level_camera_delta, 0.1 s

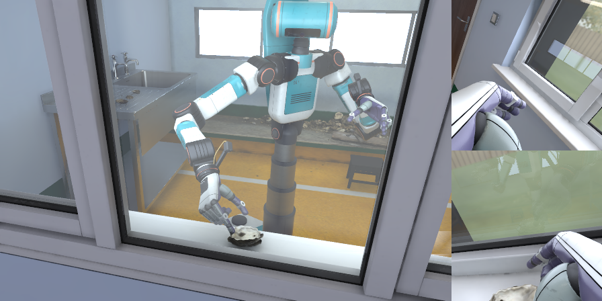R 34 505 702, 71 64 -31, -41 2 -91, 43, tips 15 5 122, 15 90 122, 6 36 86, -9 30 77, -18 32 69. L 480 375 1077, -60 40 -70, -76 1 65, 93, tips 15 10 122, 21 -103 119, 4 -105 123, -13 -106 119, -28 -101 98. Camera 1503, 0 41 91, 100 -1 0

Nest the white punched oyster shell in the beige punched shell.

R495474534499501498499t500500500i500500500m500500500r500500501l500501501 L500500500500500500500
